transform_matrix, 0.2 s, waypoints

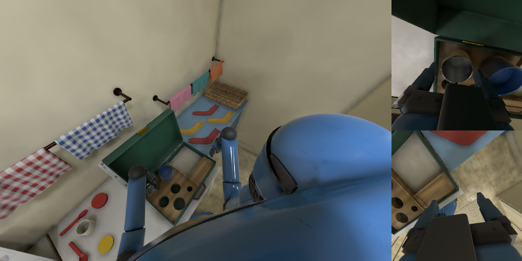R 392 -365 204, 17 0 -99, 0 -100 0, 94. L 434 87 100, 0 0 -100, 42 -91 0, 91. Base. Head -29 51. Camera 97 -37 925, 55 -31 -78, -49 -87 0
right matrix: 0.985 -0.001 0.172 0.392 0.000 -1.000 -0.003 -0.365 0.172 0.003 -0.985 0.204; gripper: 0.094
left matrix: 0.907 0.422 0.004 0.434 0.422 -0.907 0.004 0.087 0.005 -0.002 -1.000 0.100; gripper: 0.091
base: 0.000 0.000 0.000
head: -0.513 0.888

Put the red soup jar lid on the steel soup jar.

right matrix: 0.985 -0.001 0.171 0.392 0.000 -1.000 -0.003 -0.365 0.171 0.003 -0.985 0.204
left matrix: 0.907 0.420 -0.002 0.416 0.420 -0.907 0.005 0.142 0.000 -0.006 -1.000 0.123; gripper: 0.094
base: 0.000 0.000 -0.001
